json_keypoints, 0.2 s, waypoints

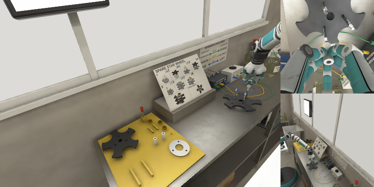R 468 -578 1000, 14 -20 -97, 74 -63 24, 14, tips 0 -15 146, 16 -6 146, 11 13 146, -8 11 147, -13 -4 146. Base. Camera 105 424 1489, 78 -39 -48, -52 -84 -16
{"arm": {"points": [450.8, -554.3, 1116.8, 455.5, -567.3, 996.3, 480.7, -588.9, 1004.5], "thumb": [0.0, -14.7, 146.4], "index": [16.1, -5.7, 146.2], "middle": [10.6, 13.2, 145.7], "ring": [-8.0, 11.0, 146.8], "little": [-12.6, -4.4, 146.2]}, "base": [0.0, 0.0, 0.000]}

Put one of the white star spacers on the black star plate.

{"arm": {"points": [451.4, -554.2, 1111.1, 461.4, -571.8, 992.4, 476.2, -584.5, 997.2], "thumb": [1.0, -3.6, 140.4], "index": [-0.8, -3.2, 136.3], "middle": [1.4, 3.4, 138.7], "ring": [0.9, -1.1, 137.9], "little": [1.4, 0.5, 138.2]}, "base": [0.0, -0.1, 0.000]}
